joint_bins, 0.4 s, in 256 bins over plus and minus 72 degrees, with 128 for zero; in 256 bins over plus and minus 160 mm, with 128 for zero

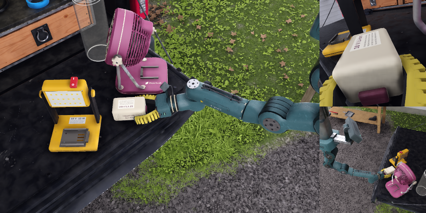R joints -13 -21 66 38 82 -39 92, 491 248 33, 61 77 -19, 79 -62 0, 72. Torso joints 347. Base. Camera -96 629 929, 47 -40 -78, -67 -75 -1

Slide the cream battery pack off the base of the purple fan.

129 131 123 128 132 127 123 252 128 128 128 128
